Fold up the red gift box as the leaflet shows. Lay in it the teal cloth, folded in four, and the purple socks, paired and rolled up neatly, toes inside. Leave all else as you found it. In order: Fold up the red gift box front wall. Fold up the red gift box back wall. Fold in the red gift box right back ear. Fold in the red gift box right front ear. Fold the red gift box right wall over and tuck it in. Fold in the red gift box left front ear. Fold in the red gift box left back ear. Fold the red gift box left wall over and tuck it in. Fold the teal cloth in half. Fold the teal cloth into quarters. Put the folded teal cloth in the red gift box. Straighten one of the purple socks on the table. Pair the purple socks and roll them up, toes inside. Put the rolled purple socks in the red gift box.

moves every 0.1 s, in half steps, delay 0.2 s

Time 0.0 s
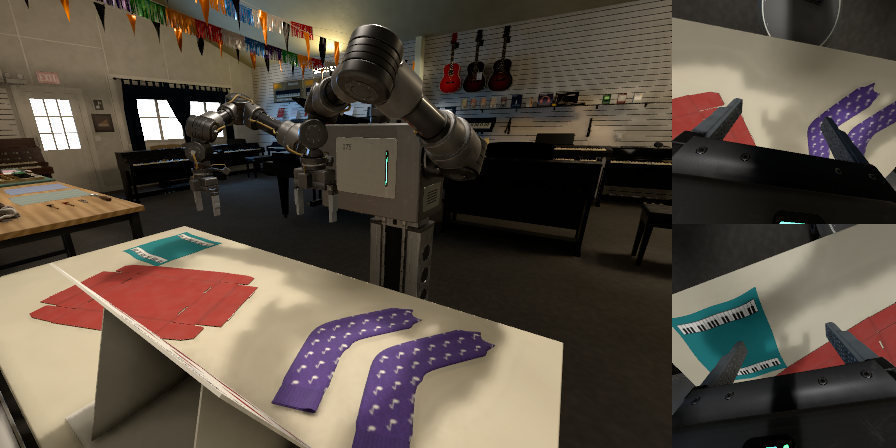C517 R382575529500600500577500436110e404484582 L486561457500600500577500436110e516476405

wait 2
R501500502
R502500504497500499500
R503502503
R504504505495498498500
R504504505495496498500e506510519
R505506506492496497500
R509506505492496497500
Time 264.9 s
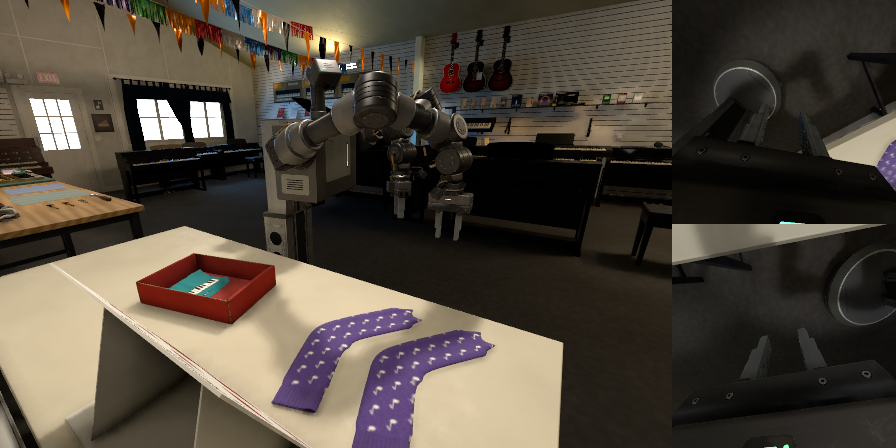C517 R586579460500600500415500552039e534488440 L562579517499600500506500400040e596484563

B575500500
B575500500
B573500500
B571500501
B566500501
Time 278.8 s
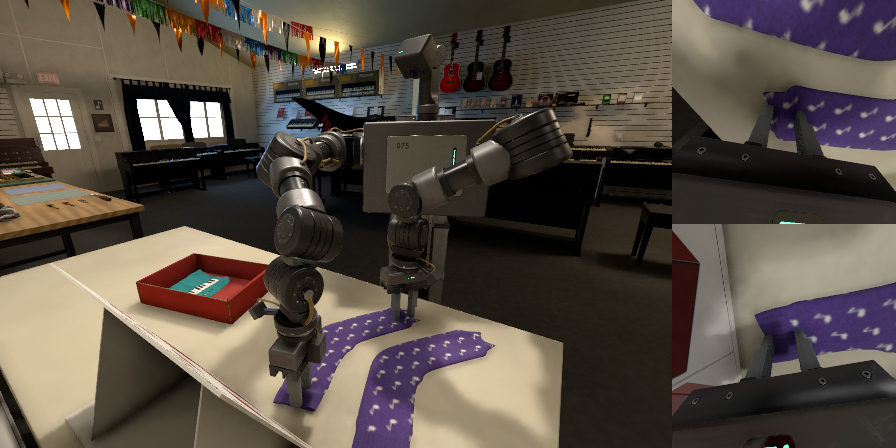C517 R483613360500600499530501595030e474519417 L539613417500600500404500470030e585510393

L502506499500500500500
R498508501503500501495 L502506499500500500495
hold
R500508500
R500508500500500500500
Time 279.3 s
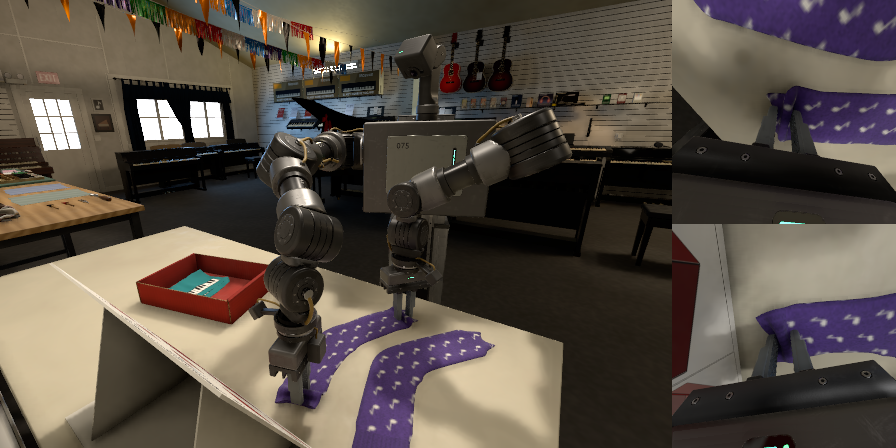C517 R483613360500600500531500595019e475519417 L539613417499600500405499470020e585511393

R500508500500500500495 L502506499502500499495
hold
R500506500
hold
R498508501502500499495 L502504499499500498495
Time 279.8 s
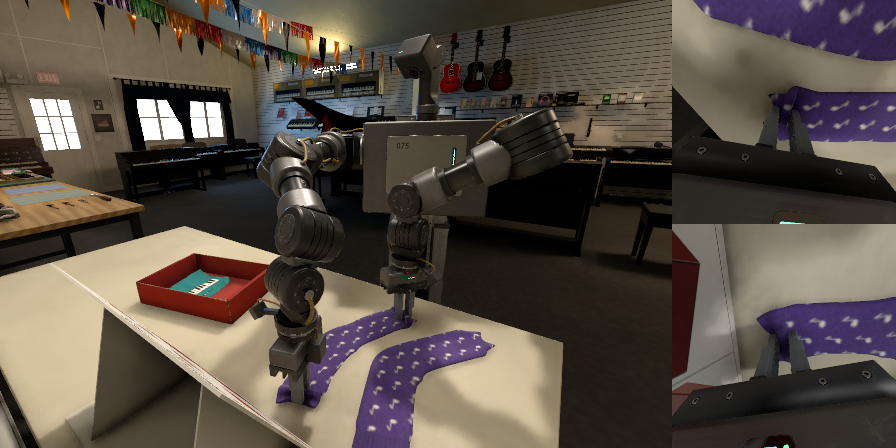C517 R483613360500600500531501595014e474519417 L539613417499600500404499470015e585511393

hold
R500506500500500500500 L500506500
hold
R498508501500500500495 L502506499502500499495
R498508501502500499495 L502506499502500499495
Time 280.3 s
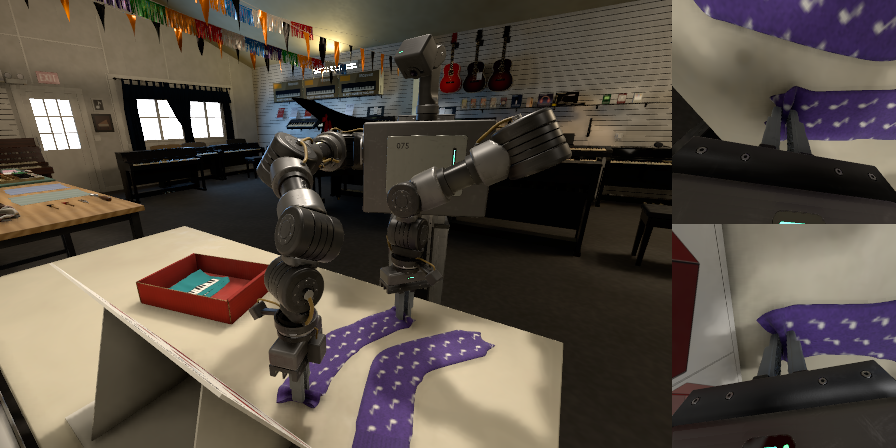C517 R483613360500600499531501595010e474519417 L539613417500600500405500470010e585511394

hold
hold
L502504499
hold
R500506500 L502506499
hold
hold
R500508500
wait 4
R498506501
hold
hold
R500508500
hold
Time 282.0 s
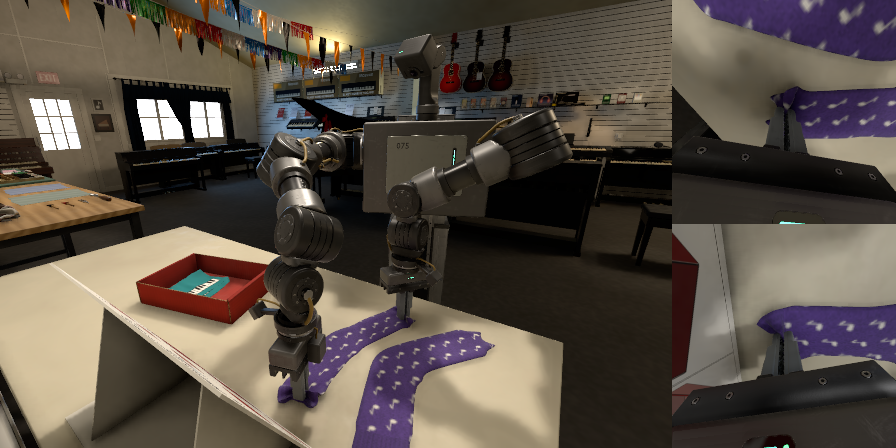C517 R483613360500600500531500595003e474519417 L539613417500600500405500470004e585511393

hold
hold
R500506500
hold
hold
R500508500
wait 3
R500506500
hold
R499508498500500500500
hold
hold
R500506500
hold
hold
R500508500
hold
hold
R499506498
hold
R500508500
hold
hold
R500506500
hold
hold
R499508498
hold
R500506500
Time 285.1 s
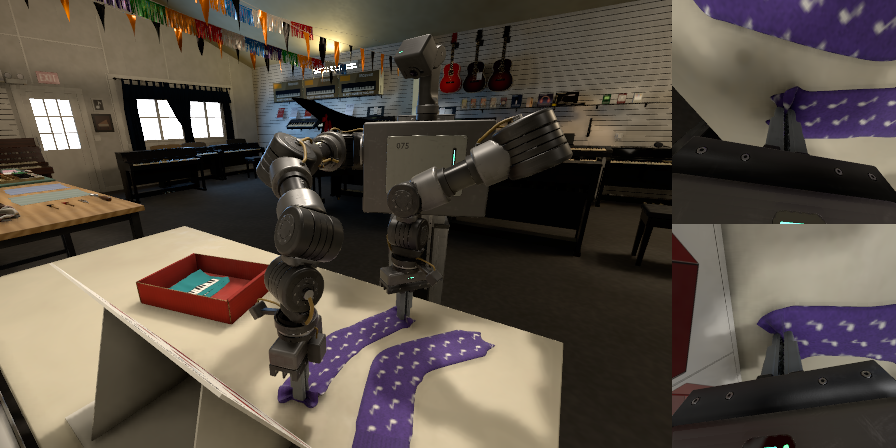C517 R483613360500600500531500595003e474519417 L539613417500600500405500470004e585511393

hold
hold
R500508500
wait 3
R500498504 L494494496
R503486512 L488482492
R507466515 L485464491
R511450515498498501500 L488452492
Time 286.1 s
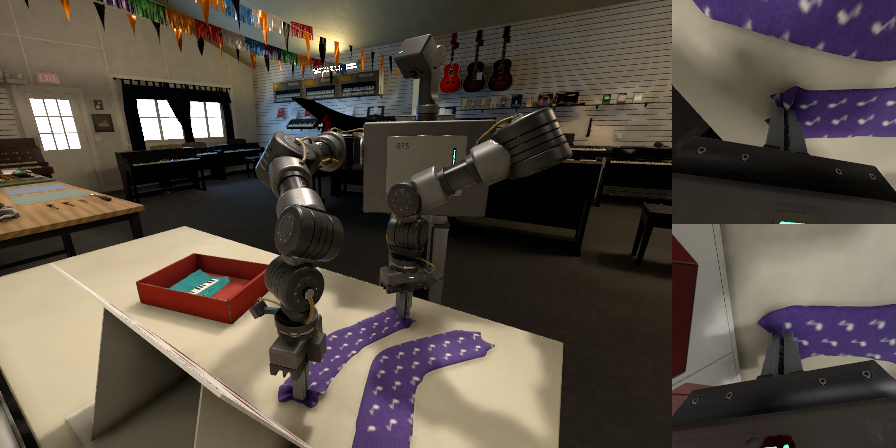C517 R483612361500600500531500595003e472518418 L538611416500600500405500470004e585509394

R515442509496498500500 L496444491
R516442502494500501500 L504444489
R516444493494500501500 L511444486
R518446487494500501500 L516446486
R526450484494500501500 L523450483
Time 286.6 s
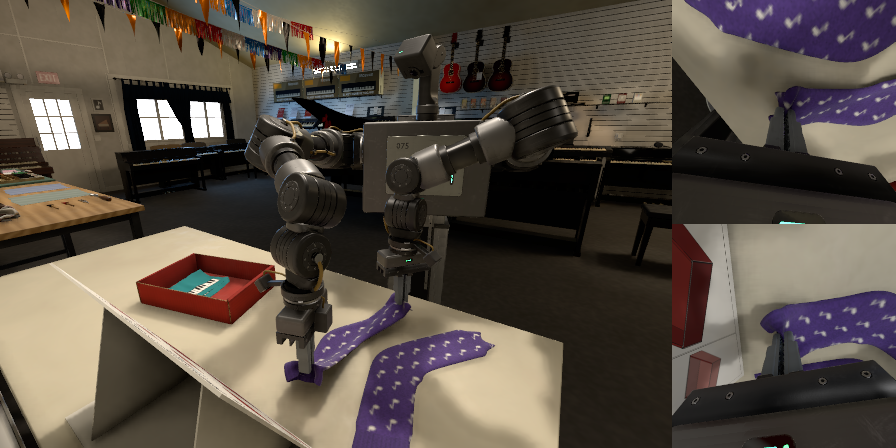C517 R486598362499600496530504595003e468508420 L537598413500600500405500470004e588500394

R530456480494500501500 L530458480
R539470474491500500500 L539470474e542470492
R544484467489500500500 L545484469
R547500468489500500500 L546500466
R543510469491500500500 L544510467
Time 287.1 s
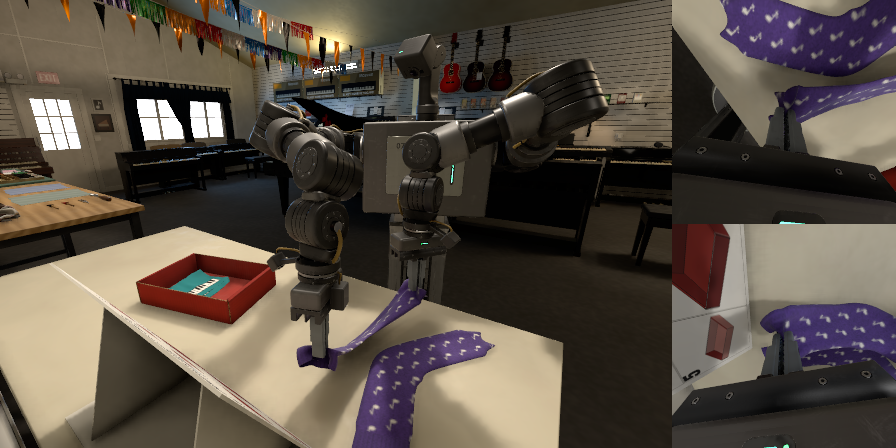C517 R495589357499599489530511595003e473503419 L546589408500600500404500470004e598492392

R537522475494500501500 L539522474
R529530478494500501500 L530528480499500498500
R521530484 L520528486
R513522490 L513522490
hold
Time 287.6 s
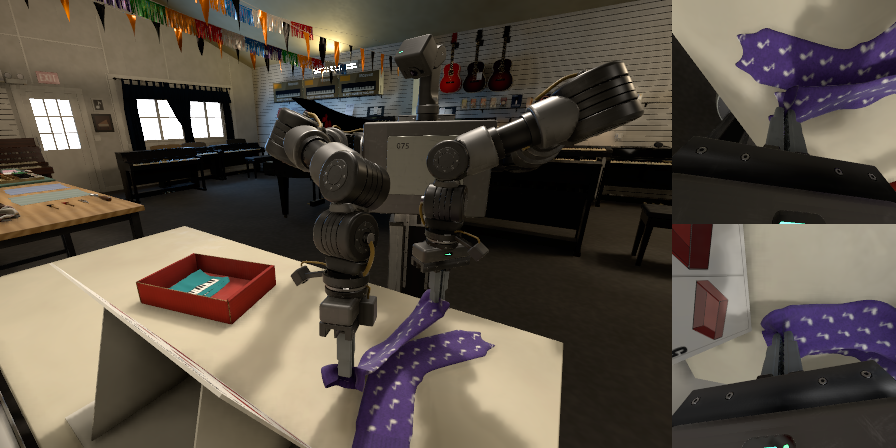C517 R503594350499599483530516594003e480508416 L554594401500600500405500470004e606495388

R502504499 L504504498
hold
hold
hold
hold
R507500497 L505502498
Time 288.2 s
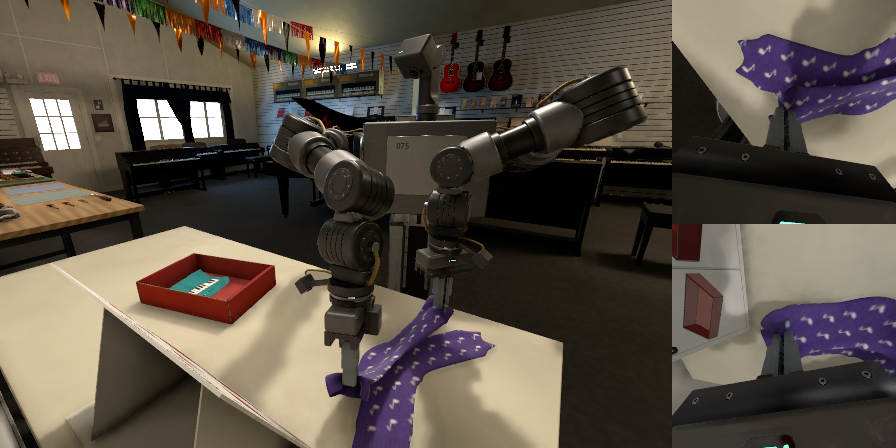C517 R504596350499599483530517594003e482509416 L555595400501600500405501470004e607496388

R516500493 L512504492501500502500
R525504487 L522506486
R528508479 L528510481
R528516479 L528518481
R525524482498502501500 L525526482
R520532486 L519530485
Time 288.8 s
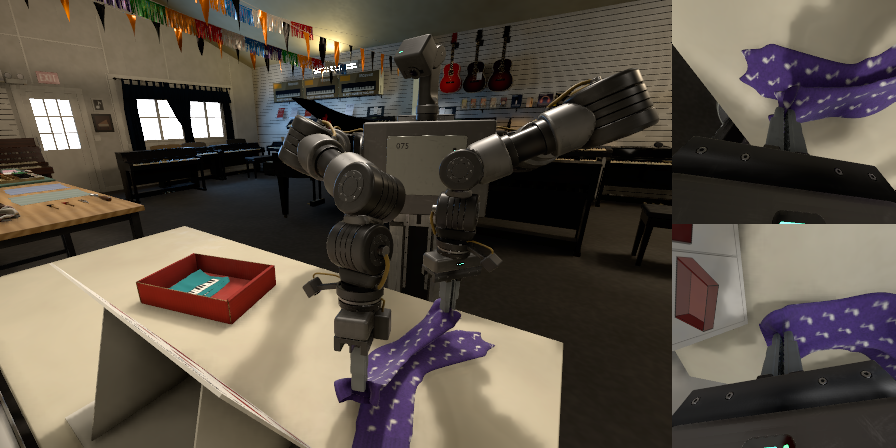C517 R509597346499599483530516594003e490512414 L560597397500600500405500470004e613498386

R518534487 L518532487
R517534488502500499500 L517534488e511516495
R517534488 L517534488e511516495
R515534489503500501500e555536501 L516532491
R511530491503500501500 L514530492
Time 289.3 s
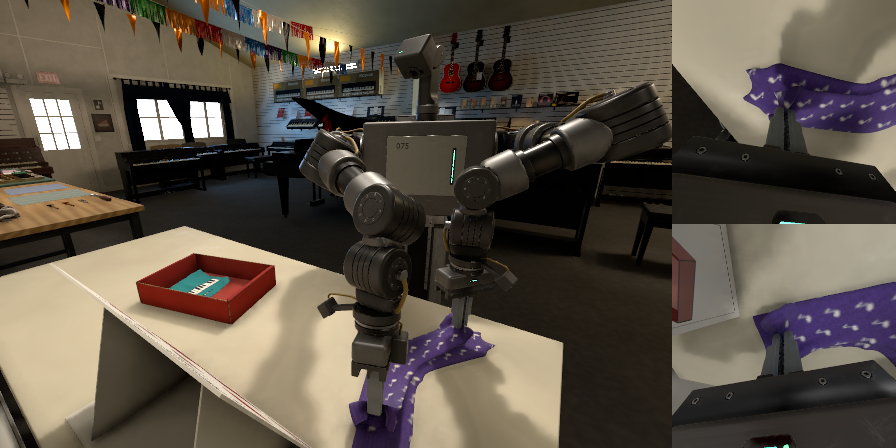C517 R514605343499599484531516594003e501521413 L565605394500600500405500470004e616503384

R508524494 L508524494
R506516495502500499500 L505516496498500501500
L502508499
R502502499
hold
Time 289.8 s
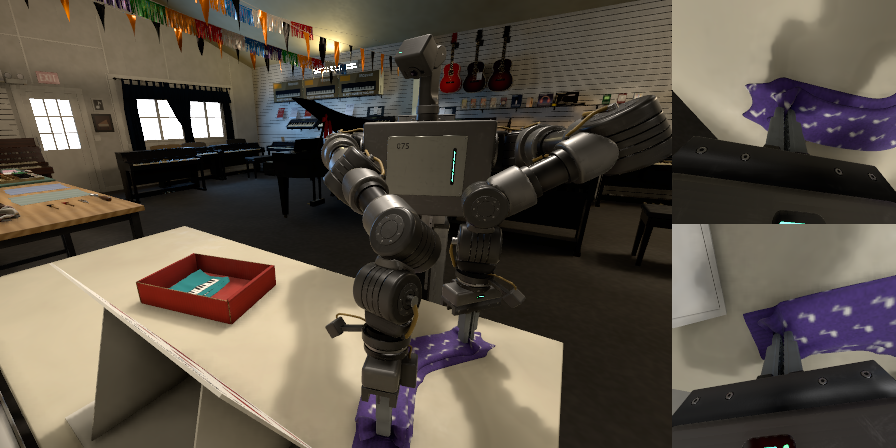C517 R516611341499599486531514594003e512528413 L567611392500600500404500470004e617507384

hold
L500500500
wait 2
R500502500 L500502500
R499504498500500500508 L502506499501500497508
R498504495 L504506500
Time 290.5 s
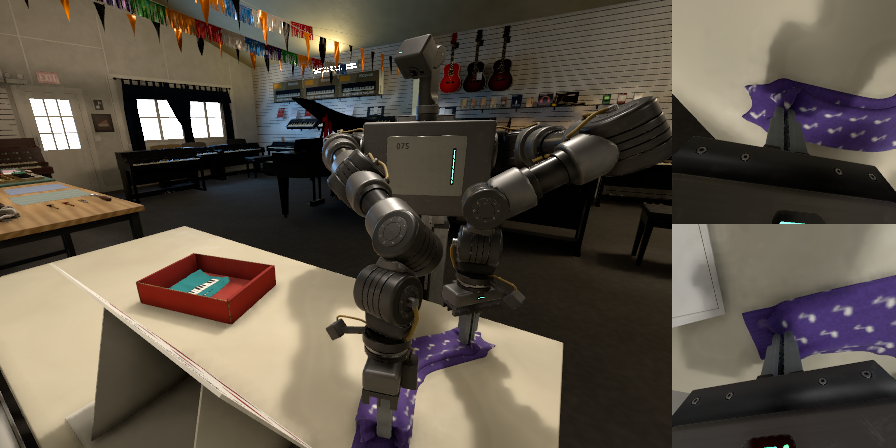C517 R516611341499599486531514594003e511528413 L567611392499600500404499470004e618508383

R497500493498500501514 L508502503500500500516
R499498492 L510500502
R499498492496500500508 L510500502500500500509
R498500490 L510500502
R495500489498500501508 L508500503500500500507
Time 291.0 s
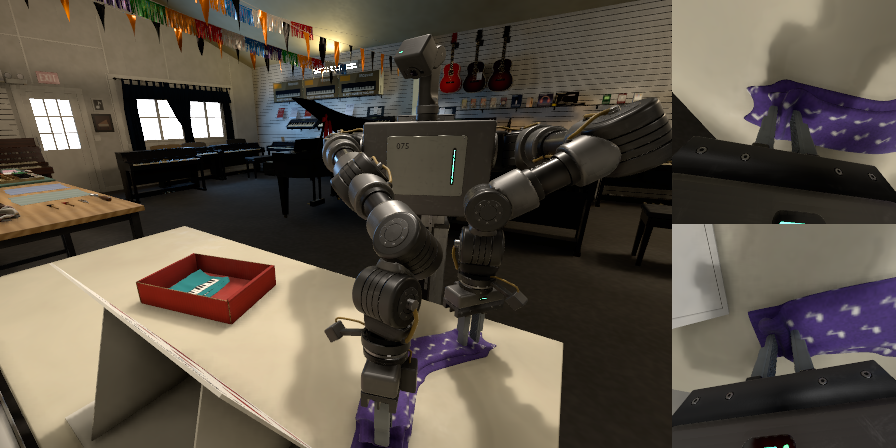C517 R516611339499599484530515594028e513530413 L569612392500600500404500470029e619508383

R498500490496500502500 L509500505
R500498489496500500507 L511500504500500500508
R496498491496500500500 L510500502
R497500493496500500500 L505498502
R498496495494500501500 L503494501
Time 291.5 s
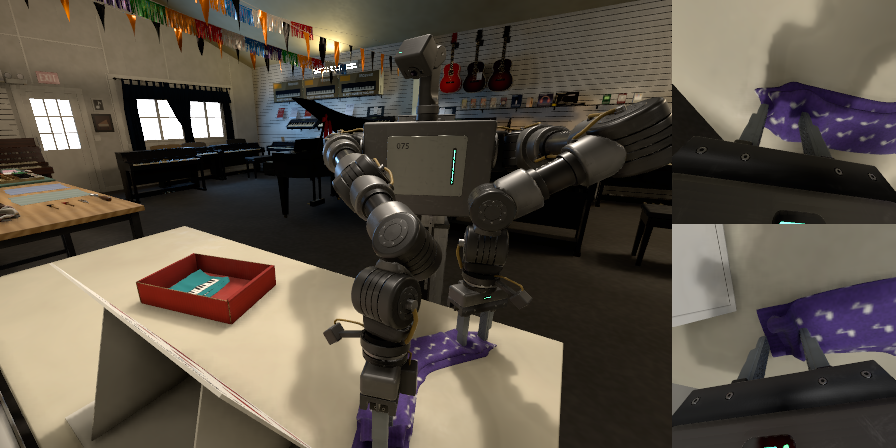C517 R515611337498598481530518593043e514531414 L572612393500600500404500470044e621508383

R499488498494500501500 L500486500
R500472500492500501500 L500472500
R501456502492500501500 L498458501
R502444504489500500500 L496448500
R502444505491500500500 L493446499
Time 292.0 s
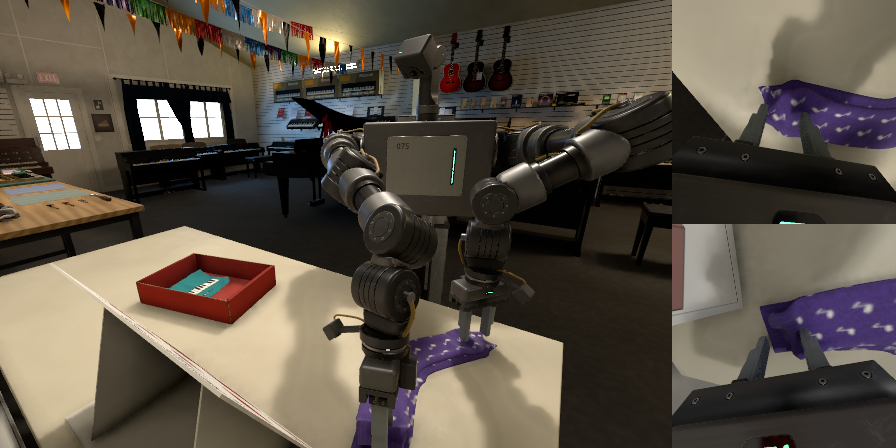C517 R515606336497597476530524592043e504524413 L572607393500600500405500470044e622504384

R501456506491500500500 L496458500
R502474504 L497476499
R501490502497498499500 L499490498
R502496499
R500500500500500500500
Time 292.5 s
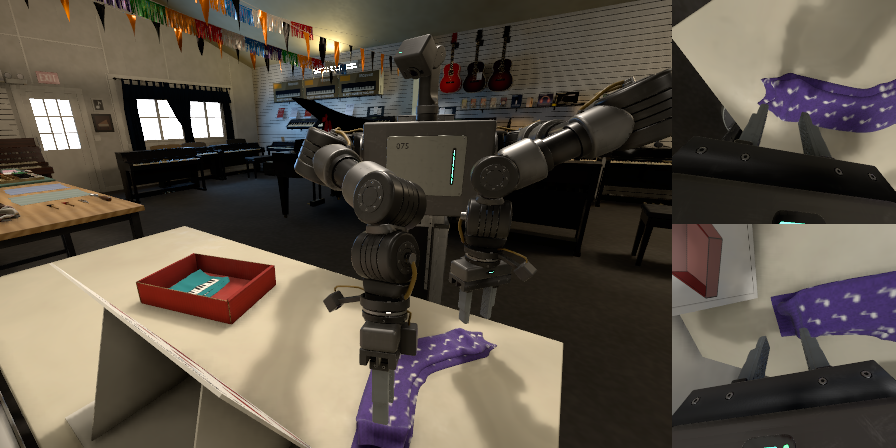C517 R515597337498595470530530591043e494516413 L571598393500600500404500470044e623497385

hold
R501500502
R502498505501496502500 L504496494500500500503
R502496510503490503500 L509492481
R504494518505480506500 L518484463503500501507
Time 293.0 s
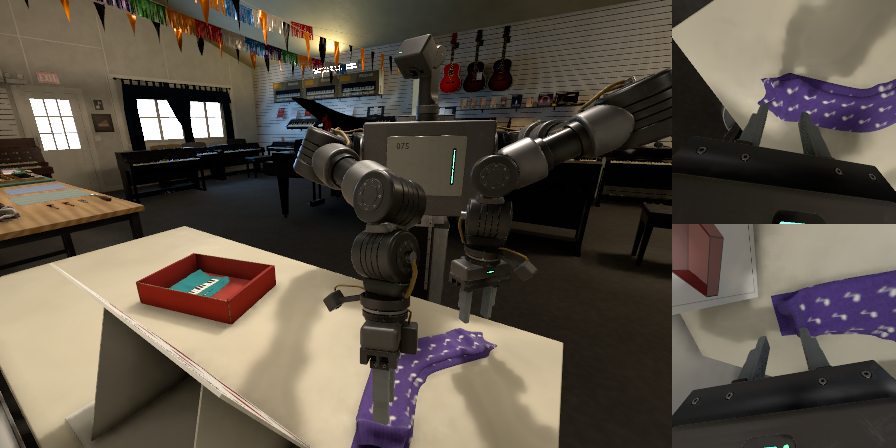C517 R516597338497595470529530591043e493515413 L571598393500600500404500470044e623497385

R506490528509470509500 L524478447e537480503
R511488534509464511500 L528474435503500501505
R513486538510462513500 L527474429503500501500
R513490538512464512500 L525476429503500501506
R516492536512464512500 L522478428503500501500
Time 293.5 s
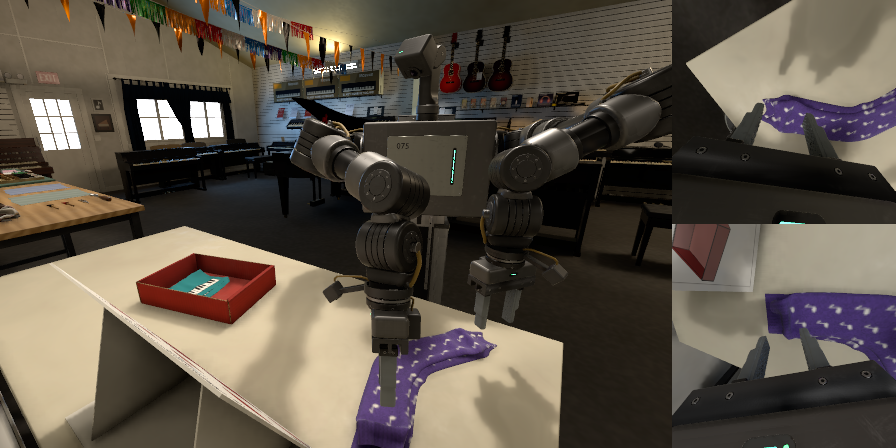C517 R517594345497597475503525597043e492510414 L577593379499600502404500470056e631494386

R519492537512462512503 L520478427503500501507
R520494539510462513500 L517480426503500501500
R521496537509464511500 L515480425503500501507
R525498537510462508500 L512482424503500501500
R528500538510462507500 L510482425504500500507
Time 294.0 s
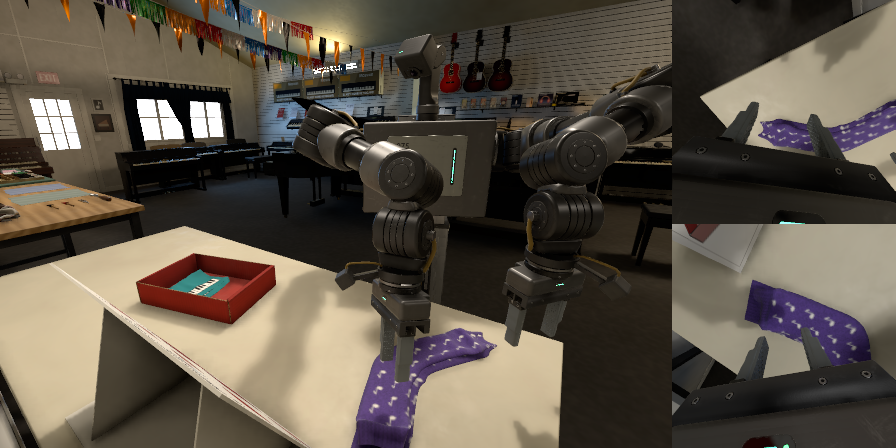C517 R522592354493598483469514594046e494505414 L582587361498600505404500471076e632493386

R530500537508462503500 L508484426504500500500
R533502540507460501500 L506486425503500501505
R535502539507460501500 L503488433503500501500
R539502542507460501500 L501490445
R540502541507462501500 L501492458
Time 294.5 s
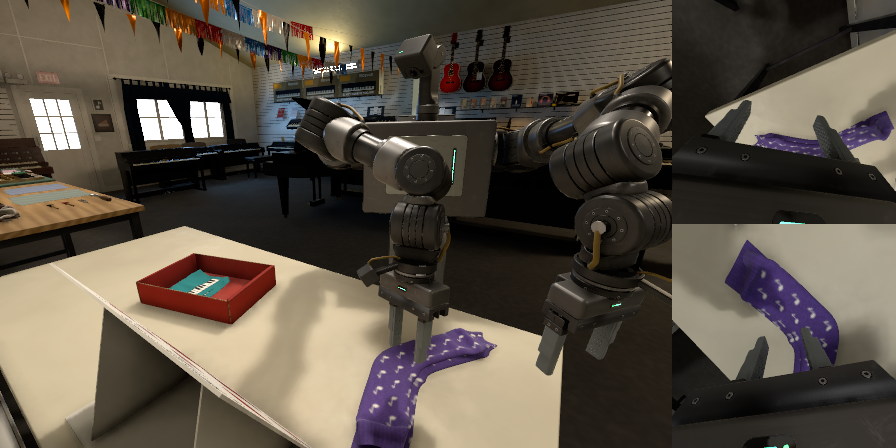C517 R530593364495599487438507578046e495502415 L583583342497600510404500471088e620495386

R542504545507460501503 L500496471500500500500
R541504543507460501500
R542504545507460501500 L500500496500500500503
R544504544507462501500
R544506544508462503500e529488502
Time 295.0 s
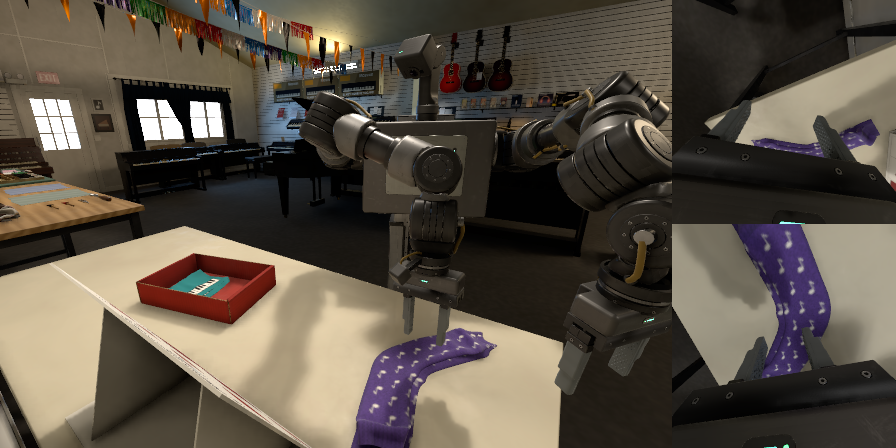C517 R541594375497600492415502552049e498500415 L583582335497599510404500471088e612498386

R544508544508460503500
R551508540505460502500
R561510538505460502500
R570514534503460503500
R578518533504460505500
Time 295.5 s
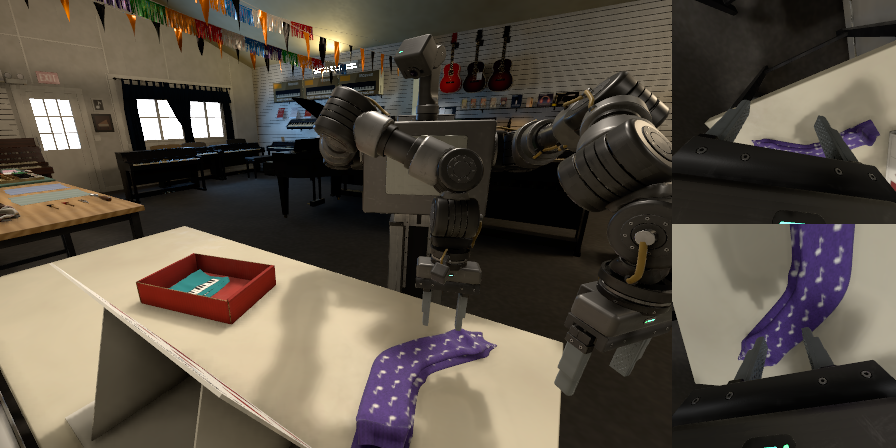C517 R553596385497600496402498520049e508498415 L583582335497599510404500471091e612499386

R578524526504462505500
R572530522503460503500e571528507
R557536520503462503500e549548502
R538540516503466501500e526574495
R521544512503472501500e507580492
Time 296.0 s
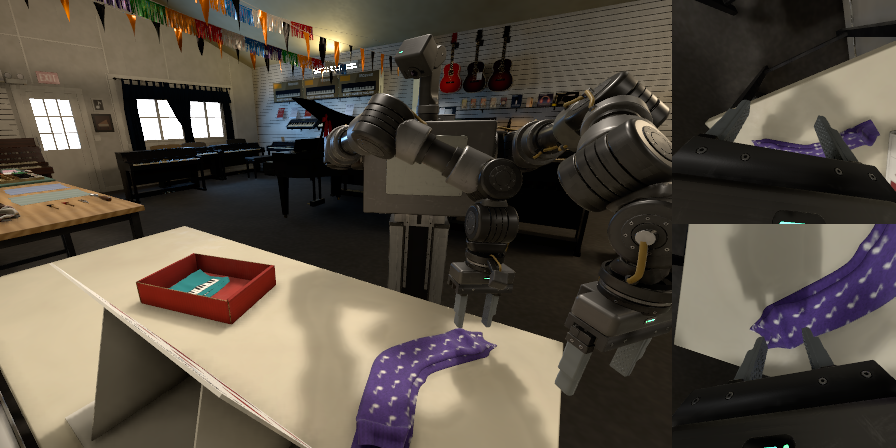C517 R571602392494600498401494485049e525505417 L584582335497599510404500471091e612499386

R508544507501482502500e501568493
R502534504500490500500e499544498
R501516502e497520497 L501498502
hold
R500500500
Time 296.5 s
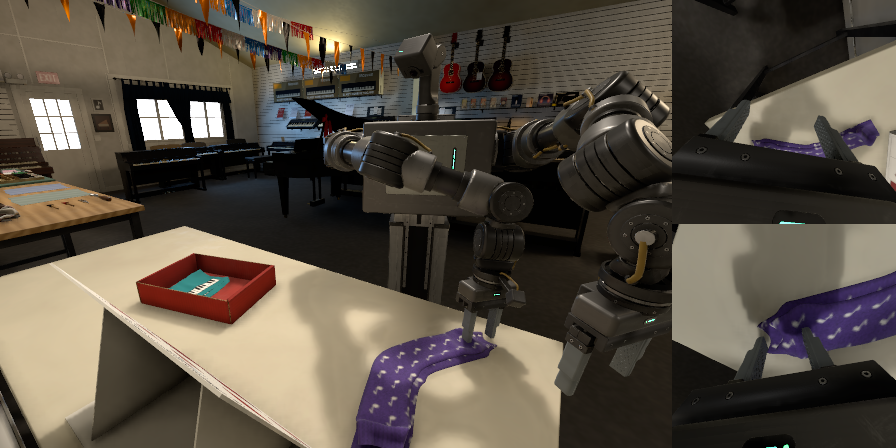C517 R574611394494600499405494470049e526519415 L584582335497599510404500471091e612498386

hold
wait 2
R500502500
R498508501
R498510501
R498508501
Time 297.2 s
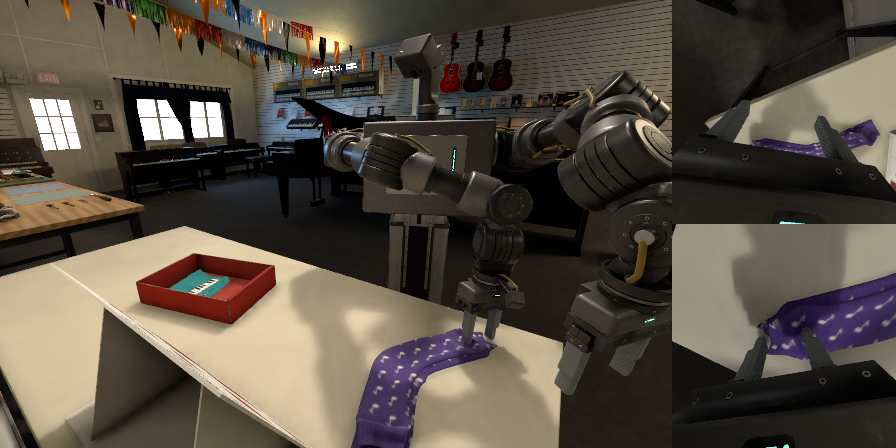C517 R574612393494600498405494470049e526519415 L584582335497599510404500471091e612498386

R500506500
R500506500
R498504501498500501495
R496504500
R495504498501500502490
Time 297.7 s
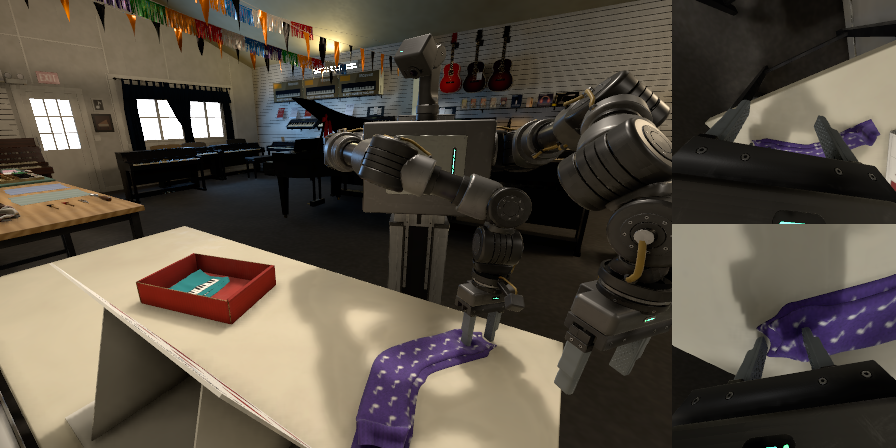C517 R574613393494600498405493471049e527520415 L584582336497599510404500471091e612498386

R492504497501500502500
R493504499501500502495
R493504499499500503500
R493504499499500503495
R493504499499500503500
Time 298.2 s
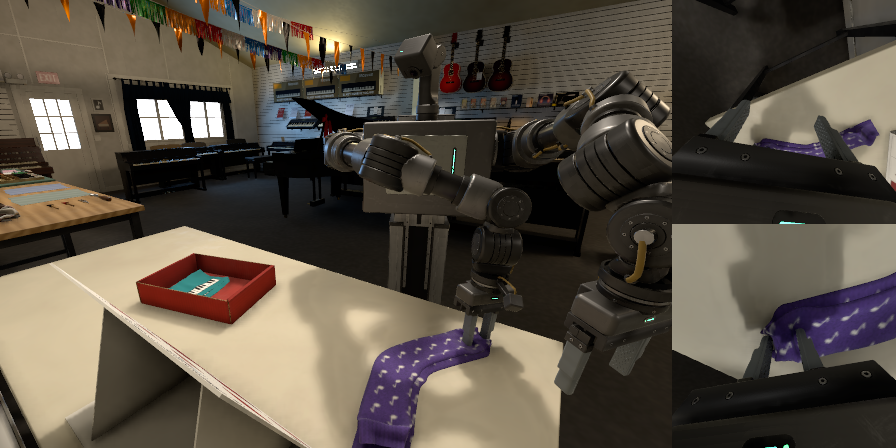C517 R573613393492600497405492471034e527520416 L584582336497599510404500471091e612498386

R493504499499500503495
R492504497500500504500
R492504497500500504494
R492504497
R493504499498500501495
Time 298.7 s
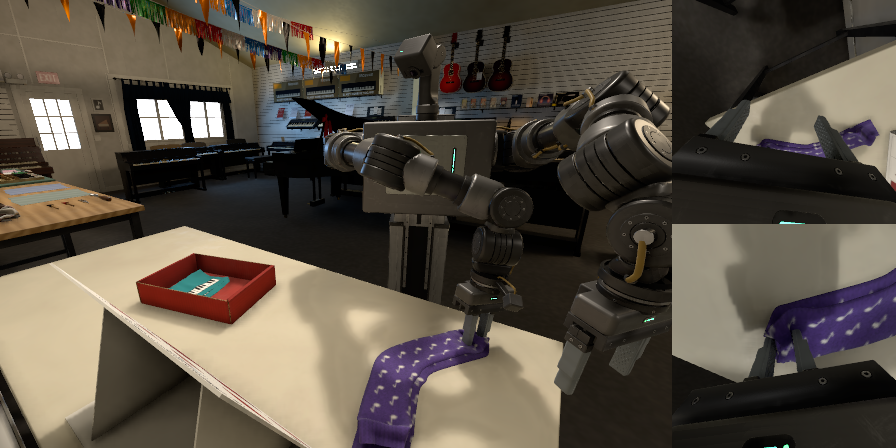C517 R571613392489599497405488471018e528519416 L584582336497599510404500471091e612498386

R492502497
R490502498500500500493
R488504497502500499493
R490504498
hold
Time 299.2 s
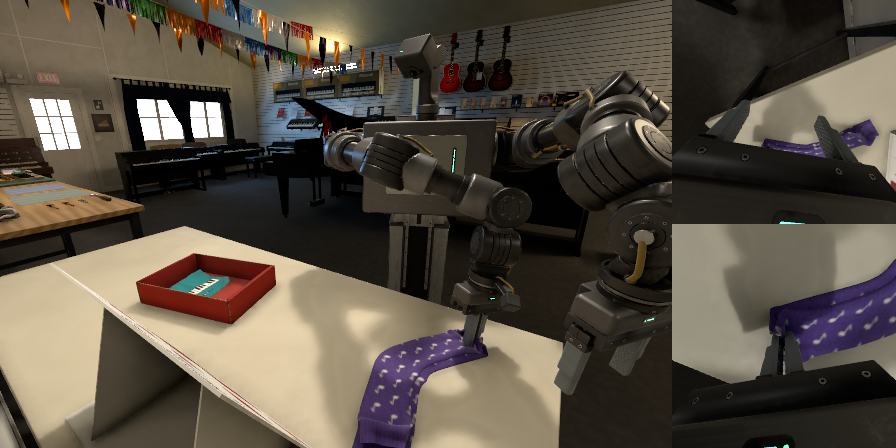C517 R569613392488599496405487471005e527519415 L584582336497599510404500471091e612498386

hold
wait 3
R498496501502500495500
R497490499505500487500
R496484500507500477500
R496480500510500469500
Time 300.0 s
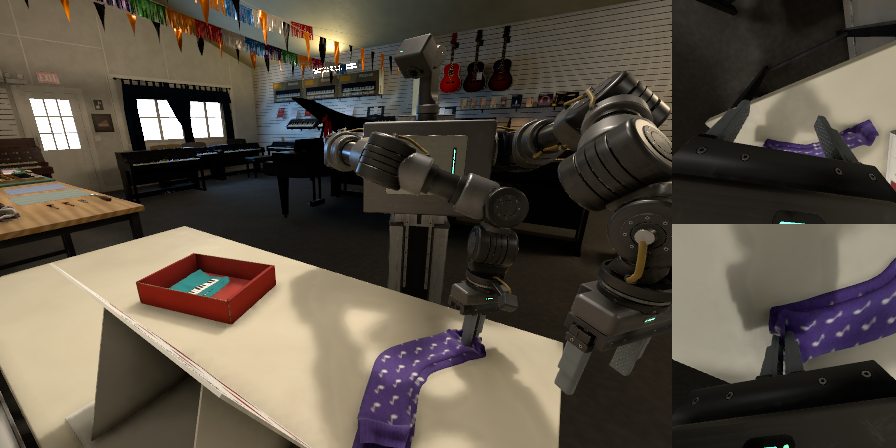C517 R569612392492600498405492470005e523519415 L584582335497599510404500471091e612498386

R493478499511500466500
R492478497511500466500
R490482498511500466500
R488486497510500465500
R487492495510500465500
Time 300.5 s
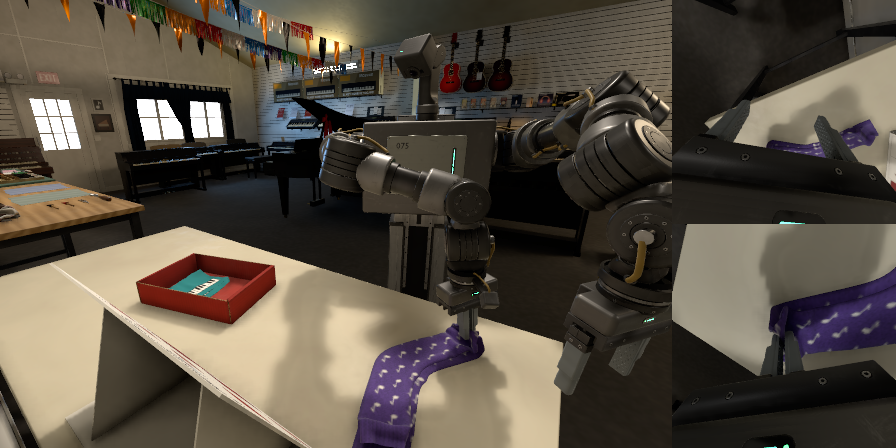C517 R567607391520598506407521471005e501520413 L584582335497599510404500471091e612498386

R485496496511500466500
R485500496511500466500
R485502496510500465500
R485506496510500465500
R485508496511502466500
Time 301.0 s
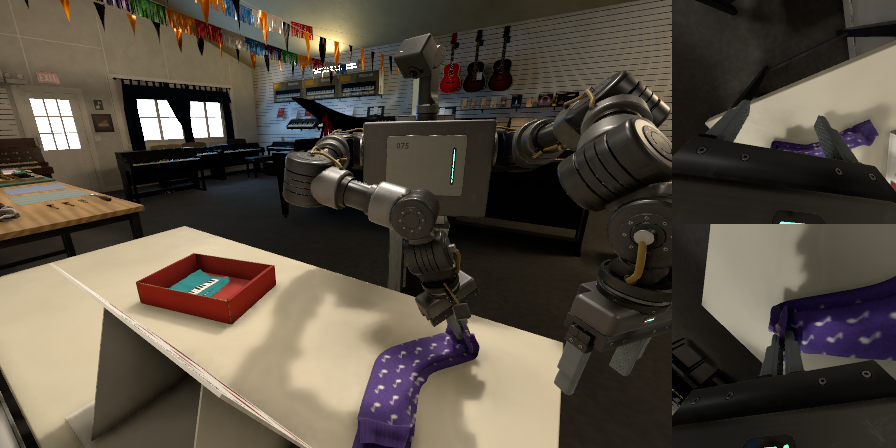C517 R564606390548587515417550474005e482529415 L584582335497599510404500471091e612498386

R488512497510502469500
R489514496509500472500
R490512498507500477500
R493510499505500482500
R497506499
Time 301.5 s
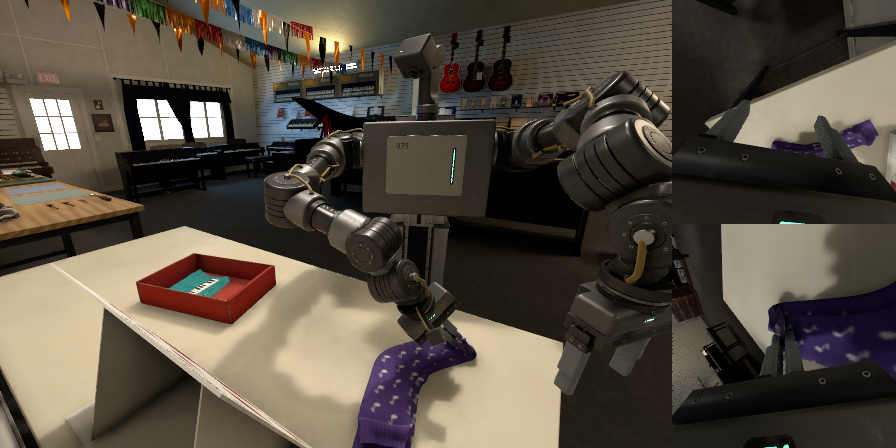C517 R560609389568570521433571480005e472540420 L584582335497599510404500471091e612498386

hold
hold
hold
R496496500
R491490500
R485492496501498497500
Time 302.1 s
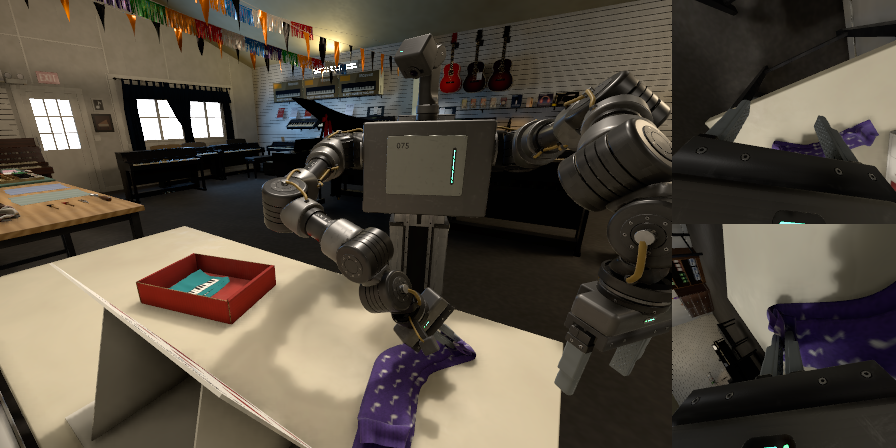C517 R560609389571567522436574480005e471542421 L584582335497599510404500471091e612498386

R484498494
R482504495501500497500
R485506496501500497508
R488506499
R496504500500500500500
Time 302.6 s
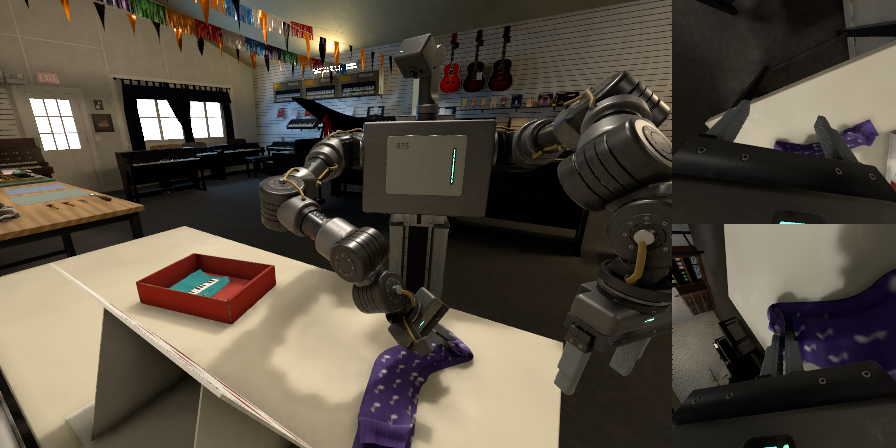C517 R556609388572566523437575480005e470541421 L584582335497599510404500471091e612498386

R500502500
hold
R500500500
R500498500499500503504
R490492498496500511500
R480486494495500518503
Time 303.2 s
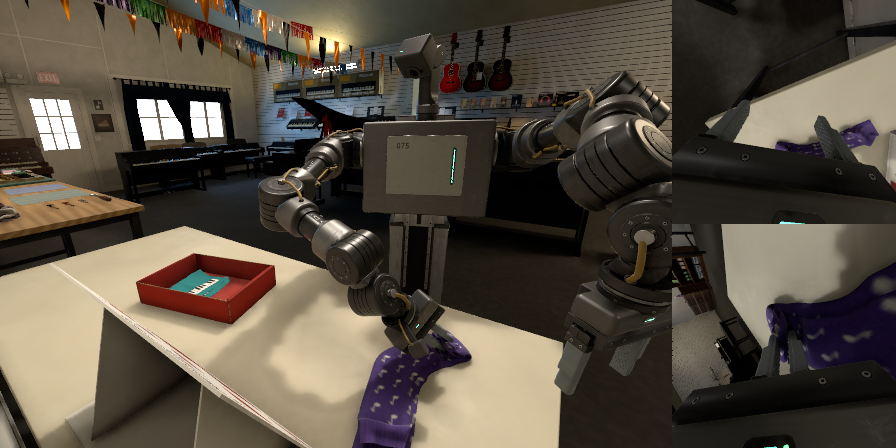C517 R555609388572566523437575480012e469541421 L584582335497599510404500471091e612498386

R474480490493500523500
R474478492491500528504
R485478496490500531500
R496480500489500534505
R505482502490500535500
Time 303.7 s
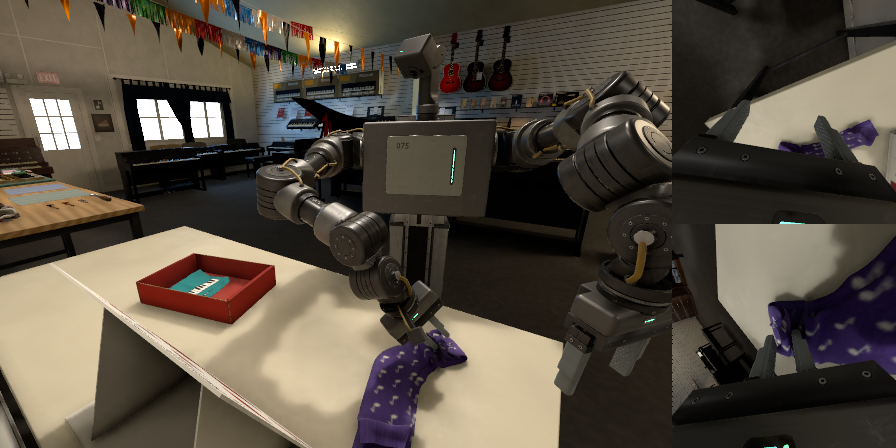C517 R550605386559579518425562476023e470530419 L584582335497599510404500471091e612498386

R508482503490500535505
R508486503490500535500
R507488501490500535505
R510490502490500535500
R512492503489500534504
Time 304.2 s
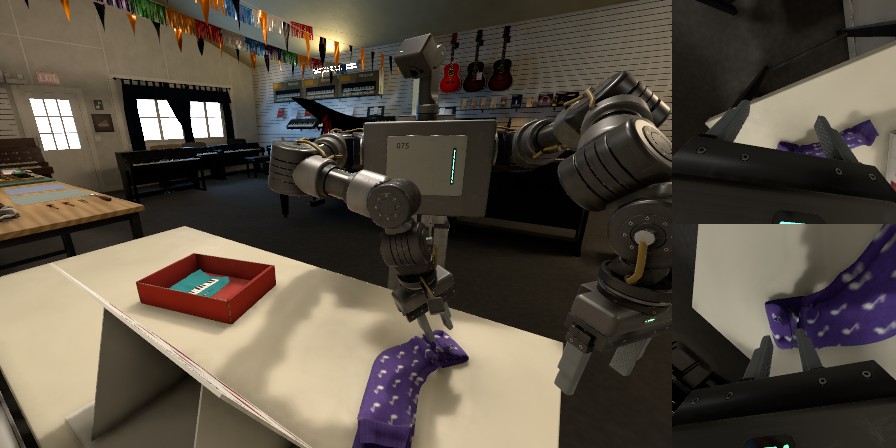C517 R551601386532594510410534472038e483518415 L584582335497599510404500471091e612498386

R514494507490500531500
R516496506491500528500e580462497
R513498505493500523500
R511498504495500518500
R505498502498500510500
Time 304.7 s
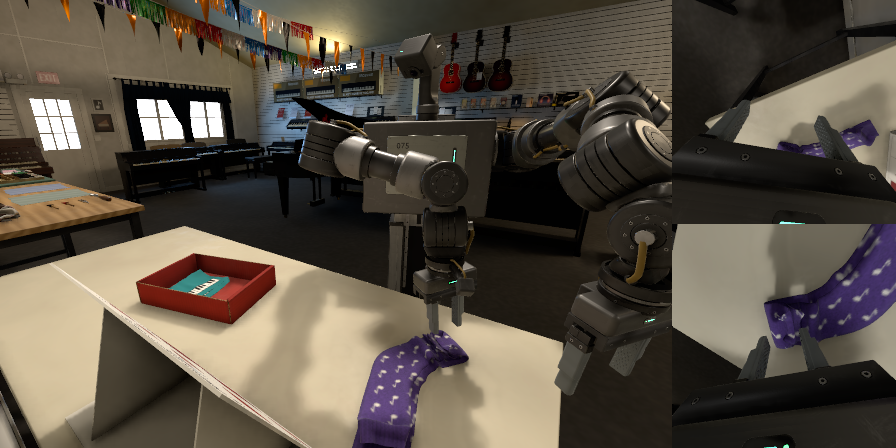C517 R555599387506600502405506471042e501509413 L584582335497599510404500471091e612499386

R501500502500498504503
hold
R500500500500500500500
hold
hold
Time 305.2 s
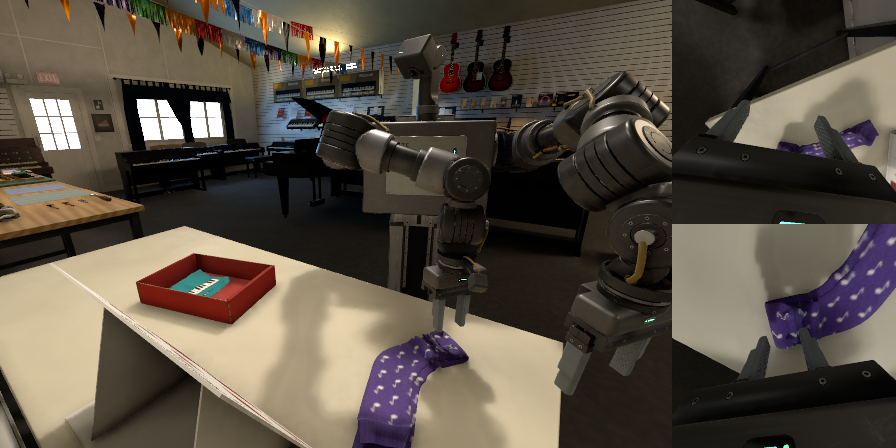C517 R555599388500600500405500470045e505508413 L584582335497599510404500471091e612498386

hold
R498500501
R496500502 B500500501
R496500502 L503498501 B500500503
R496500502 L507498501500498500500 B500500506
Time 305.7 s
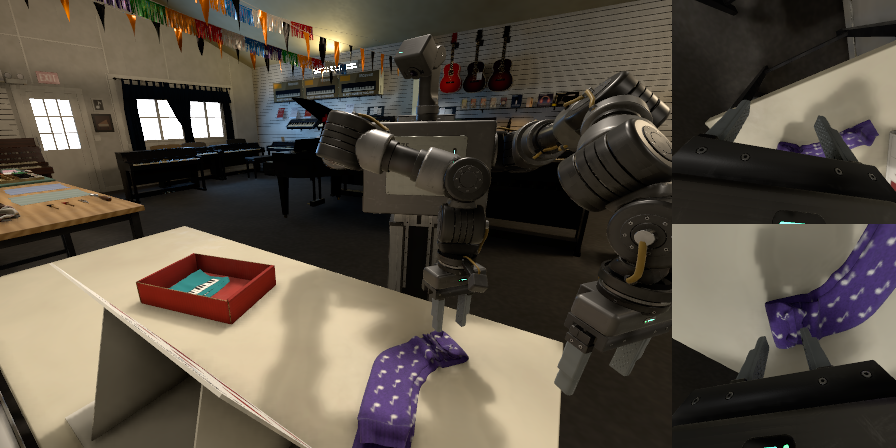C517 R555599388500600500405500470045e505508413 L584582335497599510404500471091e612498386

R496500500500502500500 L513500501 B500500508
R494500501 L516500502500498500500 B500500510
R489500500500504500500 L514500502500498500500 B500500512
R484500503 L512498501 B500500515
R480500505500504500500 L512500501500498500500 B500500516
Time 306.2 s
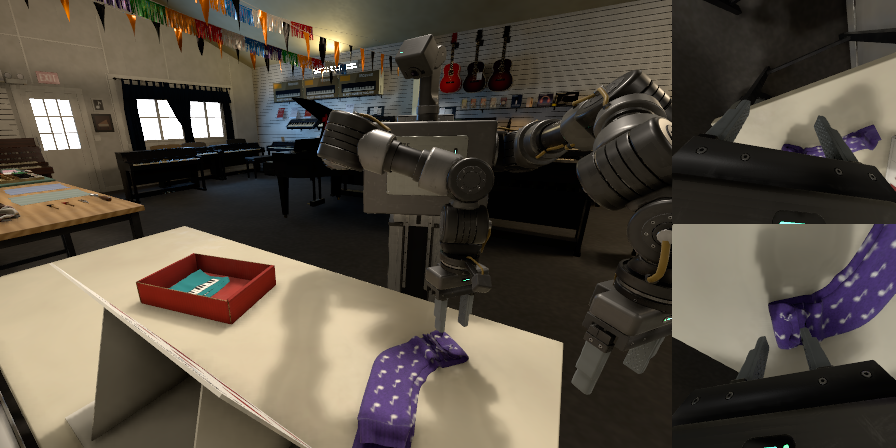C517 R557599387500600500405500469045e506508411 L592582336497599510406500467091e619498387

R477500504500506500500 L512500501500496500500 B500500518
R475498503500506500500 L510500502 B500500519
R473500503500506500500 L510498502 B500500521
R469500503500508500500 L510498502 B500500522
R467500504500508500500 L510500502500498500500 B500500524
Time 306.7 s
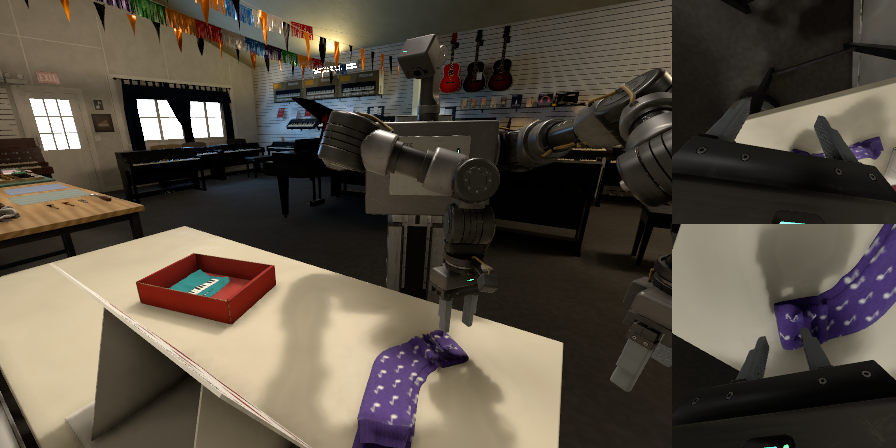C517 R559599387500600500406500467045e506508407 L605582338496599510409500459091e630497391

R464498503500508500500 L508500503 B500500525
R463500506500508500500 L505500502 B500500525
R460500505500510500500 L503500501 B500500525
R459500506500510500500 L501500502 B500500525
R458498504500510500500 L501500502 B500500525
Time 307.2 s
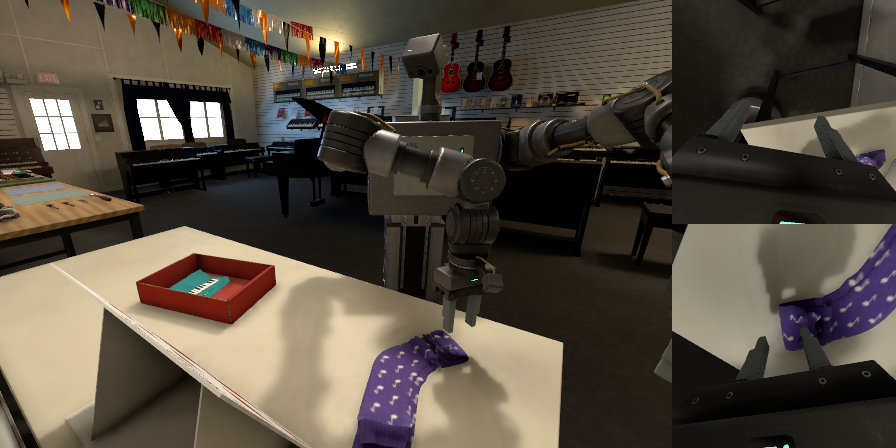C517 R561599387500600500406500466045e506508401 L622582343495599509413500450091e642497396

R459500506500510500500 B500500525
R458500504500510500500 B500500525
R459500506500510500500 B500500524
R460500505500510500500 L497500499 B500500523
R460500505500510500500 L495500498 B500500522
